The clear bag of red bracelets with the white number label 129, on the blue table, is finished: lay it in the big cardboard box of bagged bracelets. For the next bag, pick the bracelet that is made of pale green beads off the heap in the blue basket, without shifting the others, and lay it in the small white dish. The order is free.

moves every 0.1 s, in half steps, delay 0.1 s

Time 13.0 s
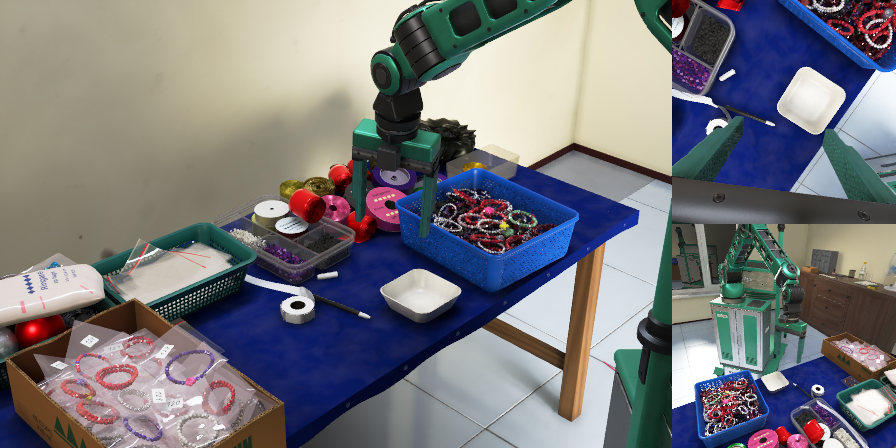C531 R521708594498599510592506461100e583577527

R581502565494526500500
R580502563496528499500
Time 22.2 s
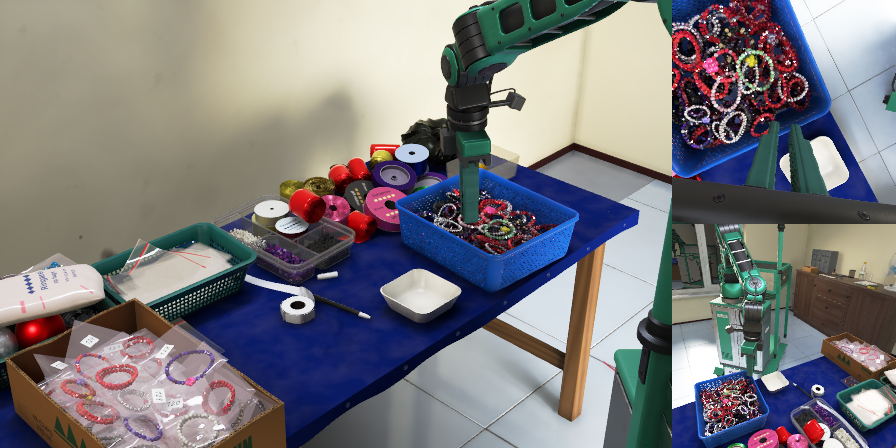C531 R554719617507600499510499401014e600588550

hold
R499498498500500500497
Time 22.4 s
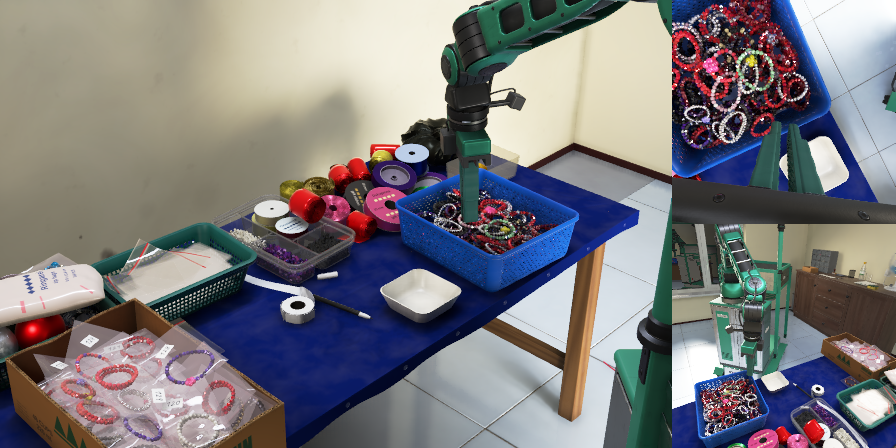C531 R554719617507600499510499401009e600588550

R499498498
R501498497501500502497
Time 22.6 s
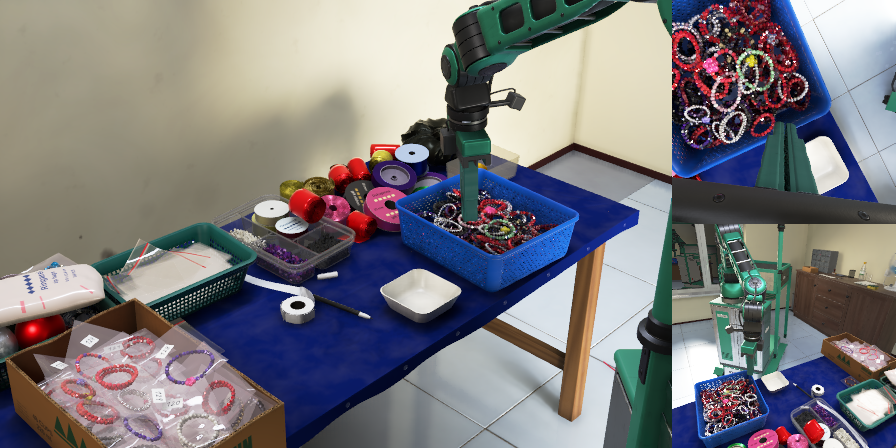C531 R554719617507600499510498401002e600588550

R504498501501492502508
R511496509500478500500
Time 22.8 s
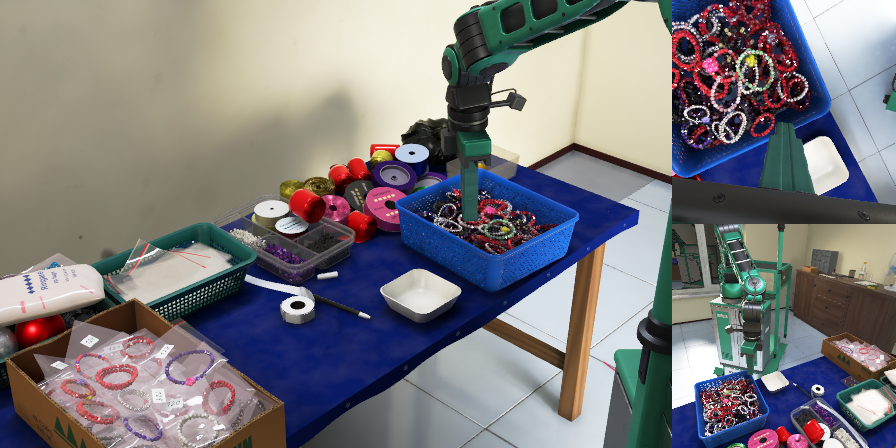C531 R554719617506600499511499401000e601588550

R517496514498468501518
R519496515499466503500
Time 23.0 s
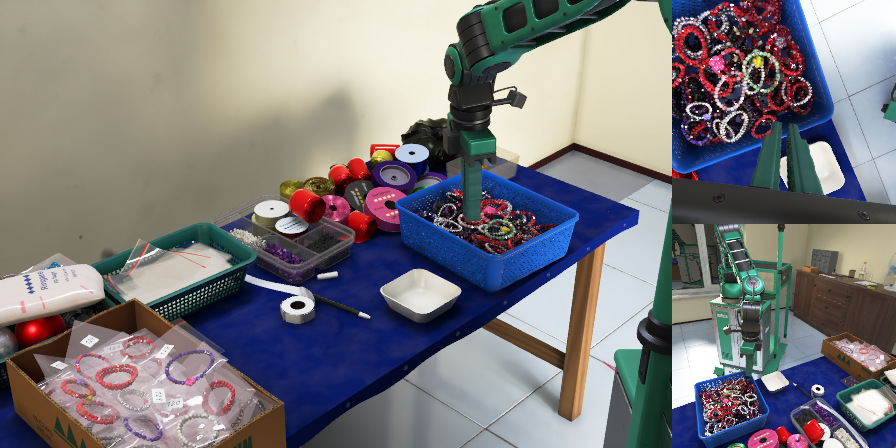C531 R555719619506600500521498402018e601588550

R519496515499466503509
R519496513501466502500
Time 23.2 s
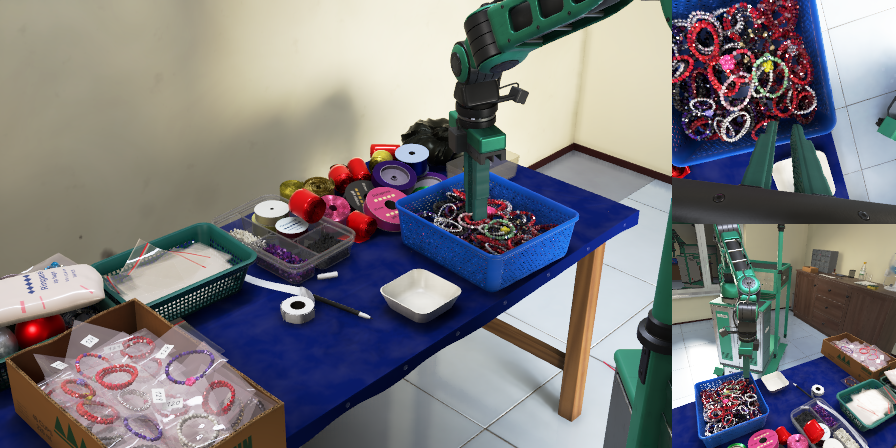C531 R557719620505600500534498406027e601588550

R519496515501464502509
R519494513499464503500
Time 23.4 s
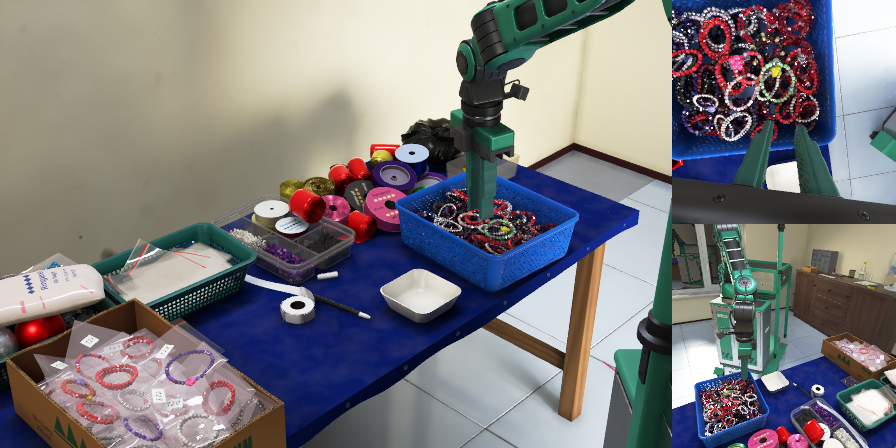C531 R560719622505600500546498411036e602587550

R519496513499464503509
R517496516501466502500
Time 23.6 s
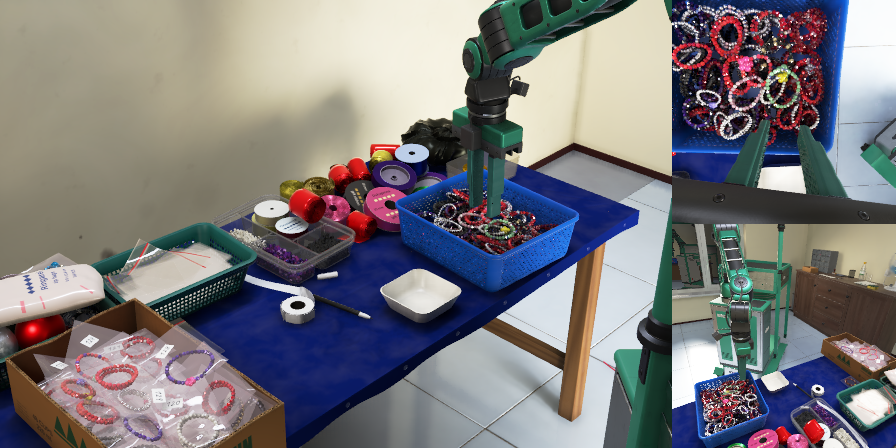C531 R562718624504600500558498419045e603587550

R517496514499466503509
R519496513499466503500
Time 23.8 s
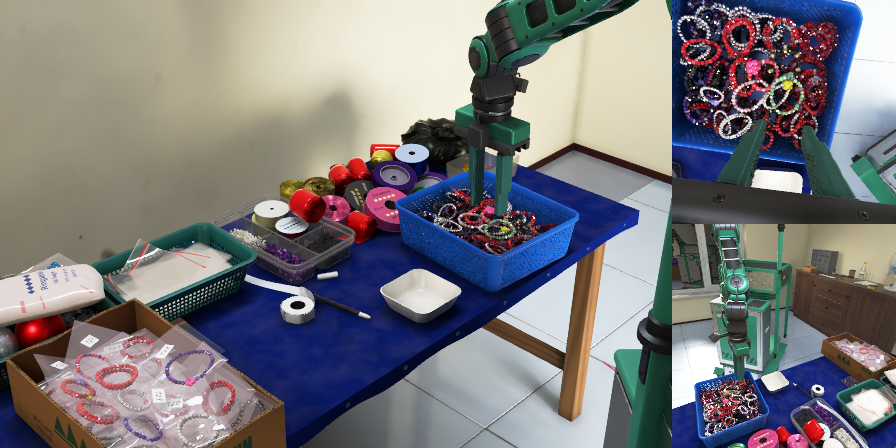C531 R563718626503600501568499427054e604586550

R519496513499464503510
R517496514501466502500
